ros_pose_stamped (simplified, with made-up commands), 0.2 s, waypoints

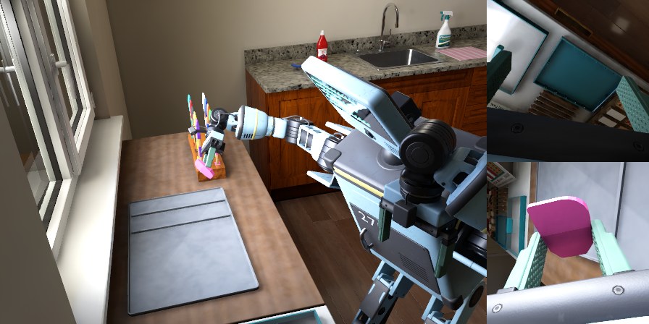R 328 -623 178, 63 58 -52, 6 -70 -72, 47. L 353 238 386, 0 0 -100, 0 100 0, 110. Base. Camera 908 603 903, -45 -76 -47, -84 54 -6
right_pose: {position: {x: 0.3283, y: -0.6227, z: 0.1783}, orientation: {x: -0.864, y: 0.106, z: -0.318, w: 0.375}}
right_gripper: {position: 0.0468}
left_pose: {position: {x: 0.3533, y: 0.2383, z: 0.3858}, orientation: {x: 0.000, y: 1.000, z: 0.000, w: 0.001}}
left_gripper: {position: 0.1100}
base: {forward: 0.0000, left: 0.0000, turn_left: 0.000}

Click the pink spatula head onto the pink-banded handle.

right_pose: {position: {x: 0.3019, y: -0.6684, z: 0.2124}, orientation: {x: -0.841, y: 0.113, z: -0.422, w: 0.319}}
right_gripper: {position: 0.0374}
left_pose: {position: {x: 0.3533, y: 0.2384, z: 0.3854}, orientation: {x: 0.000, y: 1.000, z: 0.001, w: 0.000}}
base: {forward: -0.0001, left: -0.0001, turn_left: 0.000}
